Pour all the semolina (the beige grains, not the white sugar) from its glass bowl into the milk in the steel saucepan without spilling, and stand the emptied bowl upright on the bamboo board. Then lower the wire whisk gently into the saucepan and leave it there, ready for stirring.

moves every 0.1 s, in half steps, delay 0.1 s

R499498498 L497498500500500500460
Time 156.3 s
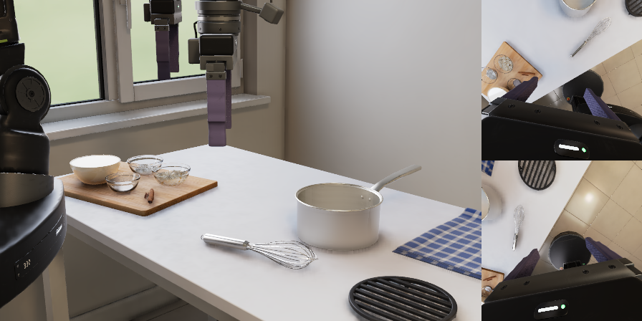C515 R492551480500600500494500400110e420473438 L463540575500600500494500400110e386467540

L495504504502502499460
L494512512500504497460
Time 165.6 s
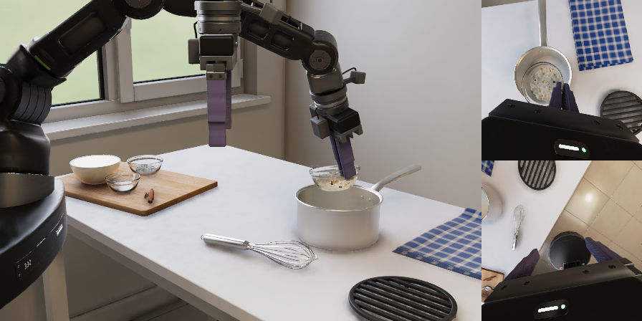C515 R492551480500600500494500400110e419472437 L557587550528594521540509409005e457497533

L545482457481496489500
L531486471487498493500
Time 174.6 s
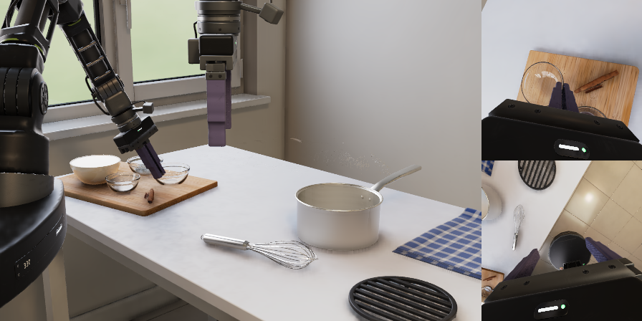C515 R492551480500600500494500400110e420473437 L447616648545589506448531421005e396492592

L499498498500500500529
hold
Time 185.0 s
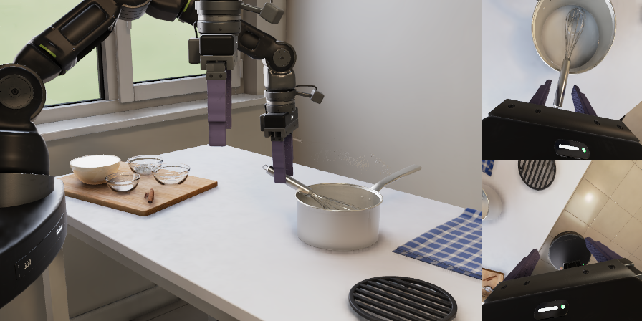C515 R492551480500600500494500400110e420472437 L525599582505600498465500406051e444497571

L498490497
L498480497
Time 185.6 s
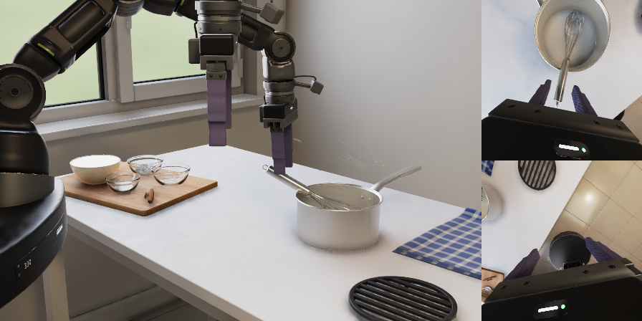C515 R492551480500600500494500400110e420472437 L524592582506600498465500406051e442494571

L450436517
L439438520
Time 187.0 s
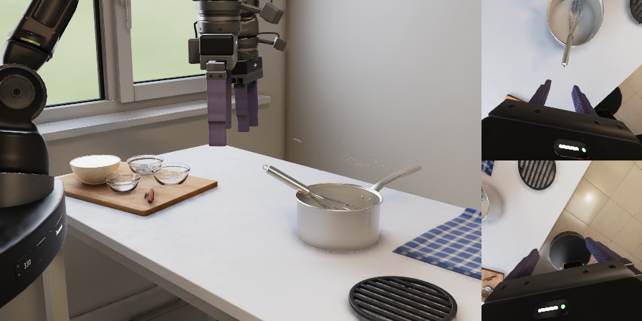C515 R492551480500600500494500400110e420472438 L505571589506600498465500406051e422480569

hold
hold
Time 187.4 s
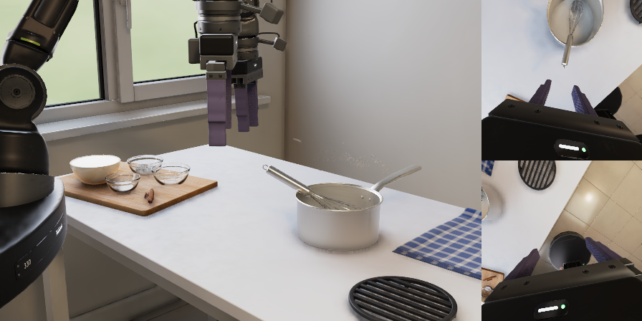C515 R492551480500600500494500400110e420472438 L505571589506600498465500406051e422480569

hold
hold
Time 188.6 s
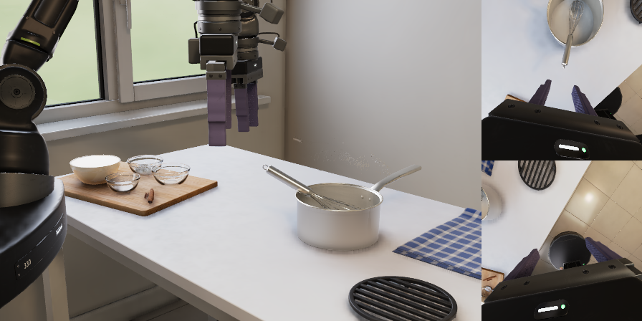C515 R492551480500600500494500400110e420472438 L505571589506600498465500406051e422480569

hold
hold
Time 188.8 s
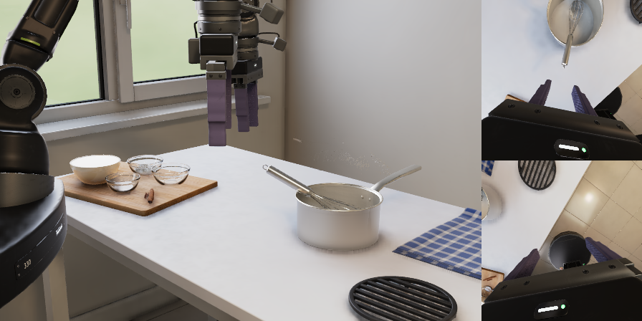C515 R492551480500600500494500400110e420472438 L505571589506600498465500406051e422480569

hold
hold
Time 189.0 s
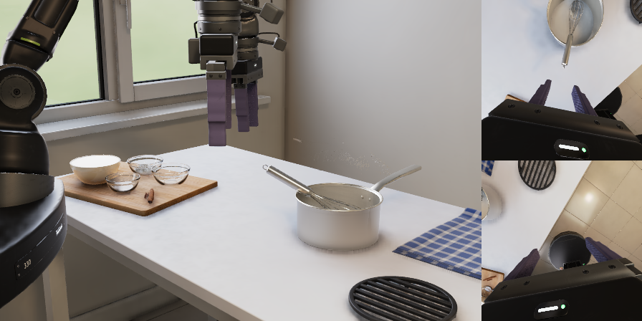C515 R492551480500600500494500400110e420472438 L505571589506600498465500406051e422480569

hold
hold
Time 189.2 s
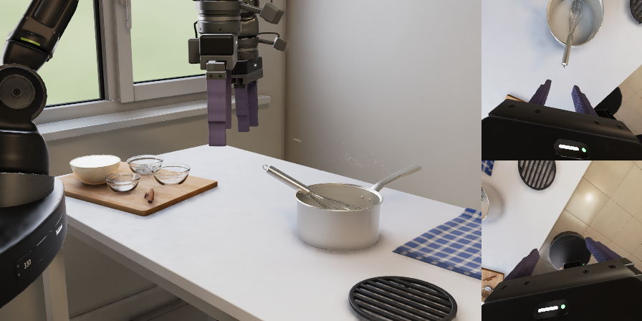C515 R492551480500600500494500400110e420472438 L505571589506600498465500406051e422480569

hold
hold
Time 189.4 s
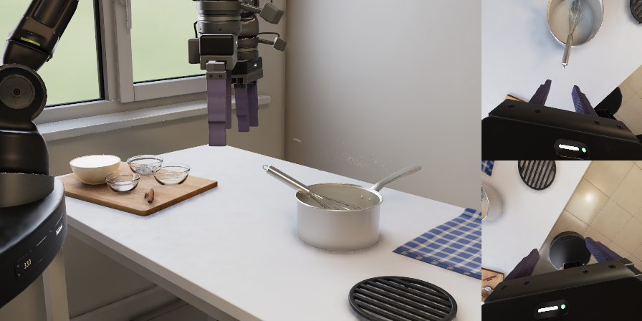C515 R492551480500600500494500400110e420472438 L505571589506600498465500406051e422480569

hold
hold
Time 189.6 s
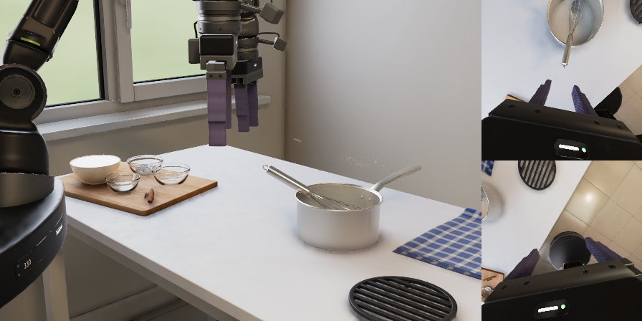C515 R492551480500600500494500400110e420472438 L505571589506600498465500406051e422480569

hold
hold
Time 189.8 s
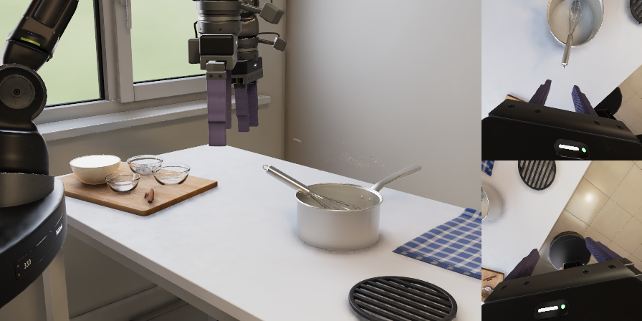C515 R492551480500600500494500400110e420472438 L505571589506600498465500406051e422480569

hold
hold
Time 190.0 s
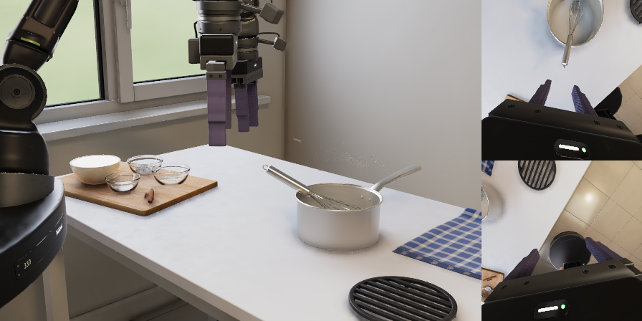C515 R492551480500600500494500400110e420472438 L505571589506600498465500406051e422480569

hold
hold
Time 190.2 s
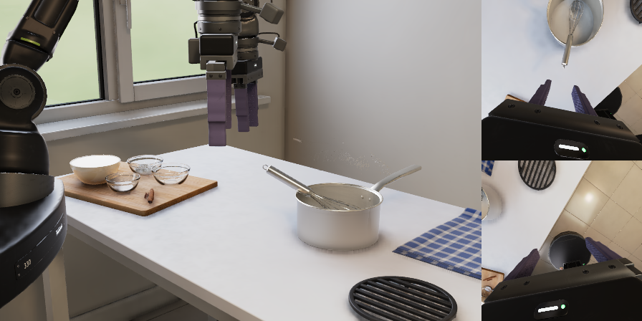C515 R492551480500600500494500400110e420472438 L505571589506600498465500406051e422480569

hold
hold
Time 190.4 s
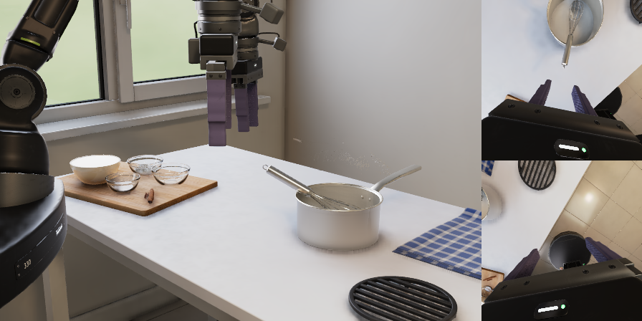C515 R492551480500600500494500400110e420472438 L505571589506600498465500406051e422480569

hold
hold
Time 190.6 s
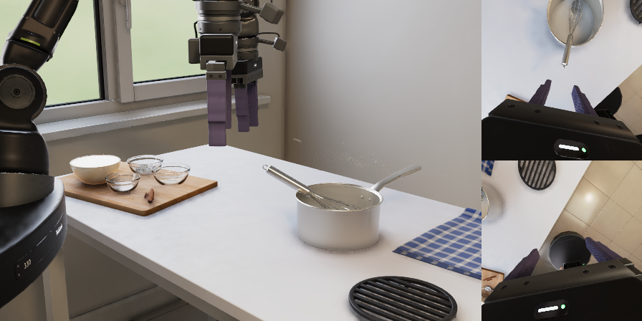C515 R492551480500600500494500400110e420472438 L505571589506600498465500406051e422480569

hold
hold
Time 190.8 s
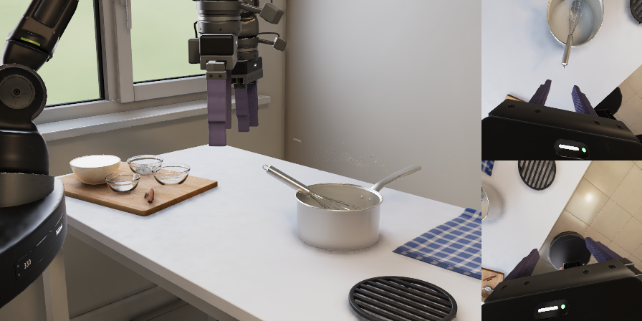C515 R492551480500600500494500400110e420472438 L505571589506600498465500406051e422480569

hold
hold
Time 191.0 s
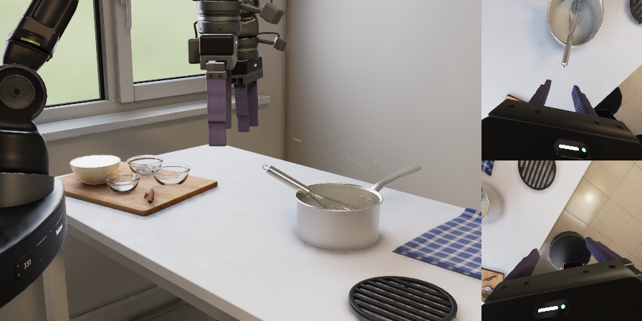C515 R492551480500600500494500400110e420472438 L505571589506600498465500406051e422480569

hold
hold
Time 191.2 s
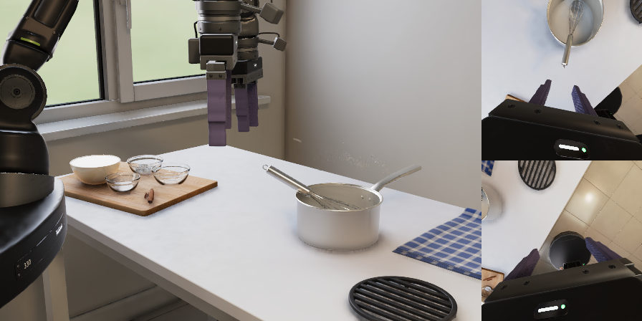C515 R492551480500600500494500400110e420472438 L505571589506600498465500406051e422480569

hold
hold
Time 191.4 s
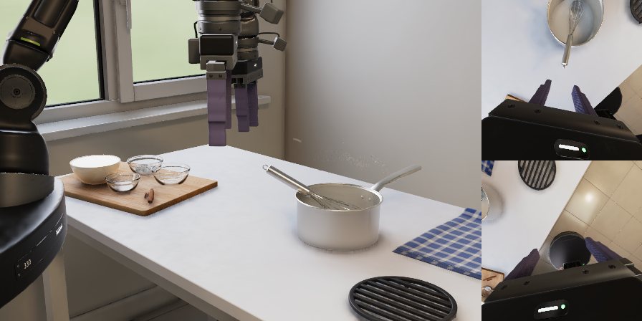C515 R492551480500600500494500400110e420472438 L505571589506600498465500406051e422480569

hold
hold
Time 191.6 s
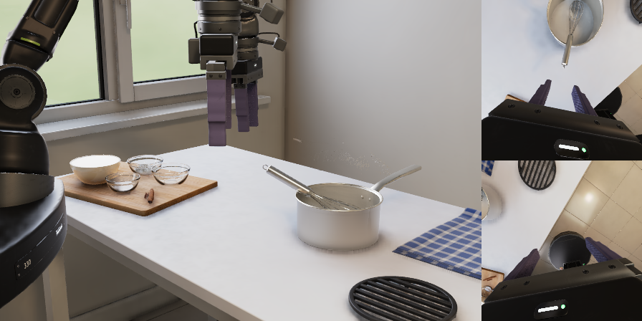C515 R492551480500600500494500400110e420472438 L505571589506600498465500406051e422480569

hold
hold
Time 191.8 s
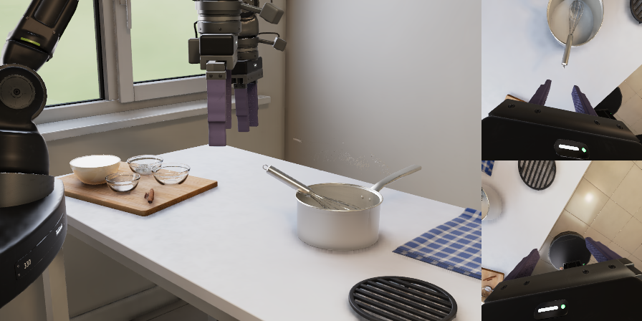C515 R492551480500600500494500400110e420472438 L505571589506600498465500406051e422480569

hold
hold
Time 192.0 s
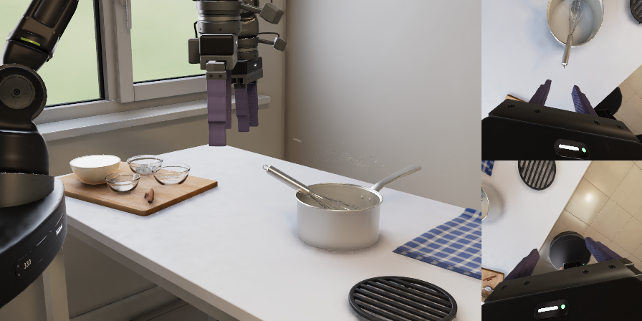C515 R492551480500600500494500400110e420472438 L505571589506600498465500406051e422480569

hold
hold
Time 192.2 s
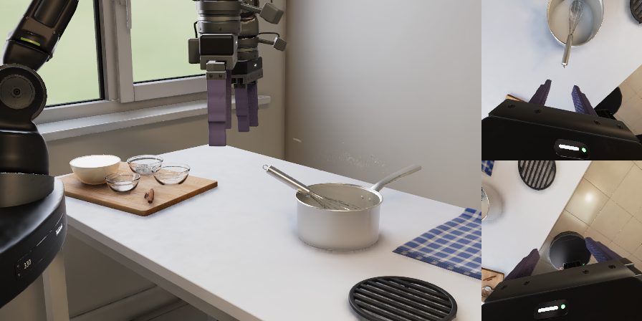C515 R492551480500600500494500400110e420472438 L505571589506600498465500406051e422480569

done
